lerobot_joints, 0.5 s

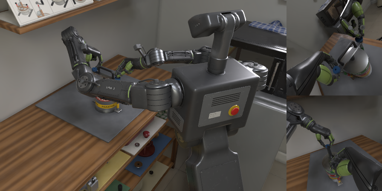R joints 80 -1 -81 100 33 -71 121, 434 243 234, 2 72 -70, 100 -2 1, 0, tips 16 41 124, 24 50 125, 6 48 123, -10 42 61, -21 41 55. L joints 72 39 -32 55 85 -104 -65, 566 330 217, 0 0 -100, -23 97 0, 24, tips 14 -27 124, 24 -67 125, 7 -65 124, -10 -40 61, -21 -39 55. Torso joints 442. Base. Camera -716 611 933, 76 -33 -56, -37 -93 5
{"right_j1.pos": 79.5, "right_j2.pos": -1.0, "right_j3.pos": -80.5, "right_j4.pos": 100.4, "right_j5.pos": 32.9, "right_j6.pos": -70.7, "right_j7.pos": 120.7, "right_grip.pos": 0, "right_thumb_x.pos": 16.0, "right_thumb_y.pos": 40.9, "right_thumb_z.pos": 124.2, "right_index_x.pos": 23.8, "right_index_y.pos": 50.2, "right_index_z.pos": 125.0, "right_middle_x.pos": 6.3, "right_middle_y.pos": 48.3, "right_middle_z.pos": 123.2, "right_ring_x.pos": -9.9, "right_ring_y.pos": 41.5, "right_ring_z.pos": 60.7, "right_little_x.pos": -21.2, "right_little_y.pos": 40.7, "right_little_z.pos": 54.8, "left_j1.pos": 71.8, "left_j2.pos": 39.0, "left_j3.pos": -31.5, "left_j4.pos": 55.3, "left_j5.pos": 85.0, "left_j6.pos": -104.1, "left_j7.pos": -65.3, "left_grip.pos": 25, "left_thumb_x.pos": 14.4, "left_thumb_y.pos": -26.9, "left_thumb_z.pos": 124.2, "left_index_x.pos": 23.6, "left_index_y.pos": -66.7, "left_index_z.pos": 125.5, "left_middle_x.pos": 6.6, "left_middle_y.pos": -64.8, "left_middle_z.pos": 124.3, "left_ring_x.pos": -9.8, "left_ring_y.pos": -39.7, "left_ring_z.pos": 61.0, "left_little_x.pos": -21.3, "left_little_y.pos": -39.4, "left_little_z.pos": 55.1, "t1.pos": 441.6, "forward.pos": 0.0, "left.pos": 0.0, "turn_left.pos": 0.0}

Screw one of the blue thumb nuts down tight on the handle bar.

{"right_j1.pos": 79.1, "right_j2.pos": -1.1, "right_j3.pos": -81.1, "right_j4.pos": 100.2, "right_j5.pos": 32.9, "right_j6.pos": -70.7, "right_j7.pos": 120.6, "right_grip.pos": 0, "right_thumb_x.pos": 15.9, "right_thumb_y.pos": 44.8, "right_thumb_z.pos": 123.1, "right_index_x.pos": 22.9, "right_index_y.pos": 48.3, "right_index_z.pos": 124.1, "right_middle_x.pos": 6.1, "right_middle_y.pos": 48.7, "right_middle_z.pos": 124.3, "right_ring_x.pos": -10.0, "right_ring_y.pos": 41.7, "right_ring_z.pos": 60.6, "right_little_x.pos": -20.7, "right_little_y.pos": 40.6, "right_little_z.pos": 55.0, "left_j1.pos": 69.1, "left_j2.pos": 40.9, "left_j3.pos": -30.0, "left_j4.pos": 60.8, "left_j5.pos": 84.0, "left_j6.pos": -100.5, "left_j7.pos": -56.7, "left_grip.pos": 31, "left_thumb_x.pos": 14.6, "left_thumb_y.pos": -25.0, "left_thumb_z.pos": 124.3, "left_index_x.pos": 23.6, "left_index_y.pos": -69.4, "left_index_z.pos": 125.5, "left_middle_x.pos": 6.6, "left_middle_y.pos": -68.8, "left_middle_z.pos": 124.8, "left_ring_x.pos": -9.8, "left_ring_y.pos": -40.2, "left_ring_z.pos": 64.6, "left_little_x.pos": -21.4, "left_little_y.pos": -39.3, "left_little_z.pos": 58.5, "t1.pos": 441.4, "forward.pos": 0.0, "left.pos": 0.0, "turn_left.pos": 0.0}
